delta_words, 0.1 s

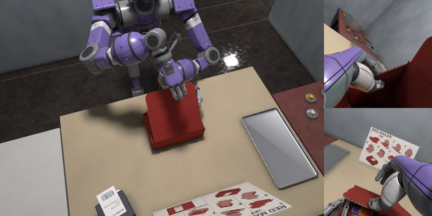R 61 808 575, 27 96 1, 27 -7 -96, 45, tips 15 17 124, 21 77 126, 4 77 125, -13 78 122. L 139 970 595, 20 9 -98, -98 5 -19, 0, tips 16 -39 124, 22 -52 125, 4 -52 125, -12 -48 120. Base. Camera 1889, -2 86 52, 100 2 0

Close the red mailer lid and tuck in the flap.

R right 18 down 13 away 1 tipaway 0 open 1t500500500i500500500m500500500 L down 1 near 1 tipaway 0t494478490i497514493m500505497r500502499 B500500500
